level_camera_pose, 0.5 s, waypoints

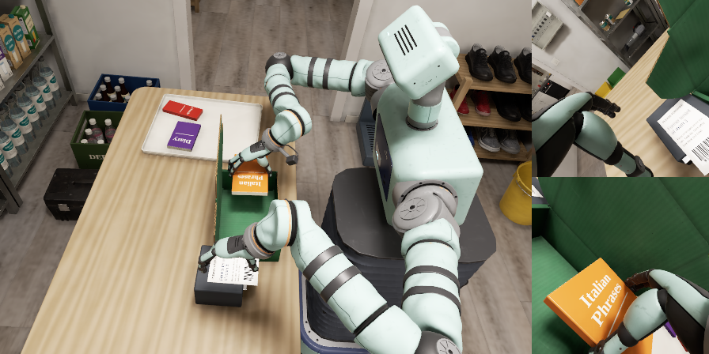R 21 810 744, 0 100 0, -100 0 -2, 81, tips 13 -12 102, 18 92 103, 3 90 105. L -16 716 405, 0 100 0, 100 0 -3, 81, tips 13 10 103, 18 -89 104, 3 -90 105. Base. Camera 919, 6 74 67, 100 -8 0
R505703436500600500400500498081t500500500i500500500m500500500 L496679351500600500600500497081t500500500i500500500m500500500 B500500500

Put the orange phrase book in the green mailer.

R506703415500600500400500498076t500517503i499486504m500492501
